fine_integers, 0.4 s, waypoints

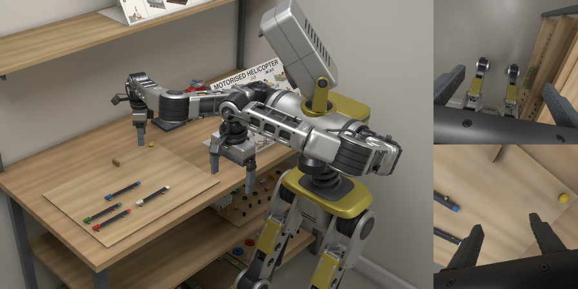R 248 -564 130, 0 0 -100, -68 -74 0, 66. L 403 2 322, 0 0 -100, 0 -100 0, 110. Base. Camera 1305 817 1200, -61 -59 -54, -70 71 2
24834,-56414,13039,-29275,11373,44,6571,40255,176,32225,-31409,-12,-10,11000,0,0,0

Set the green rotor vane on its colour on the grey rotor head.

38993,-51098,10651,-30692,6742,72,6571,40271,191,32197,-31416,-11,-3,11000,-4,0,0
